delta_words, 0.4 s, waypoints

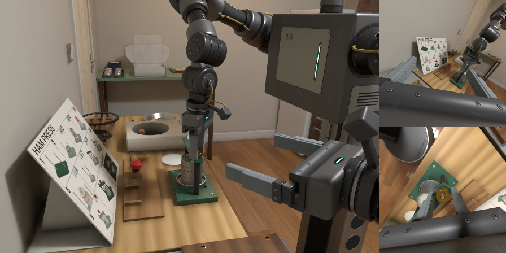R 29 364 793, 0 100 0, -43 0 -90, 37. L 105 185 394, -70 7 71, 71 -9 70, 110. Camera 1364, 1 34 94, 100 -2 0

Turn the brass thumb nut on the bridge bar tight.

R right 1 ccw 1 close 16 L right 0
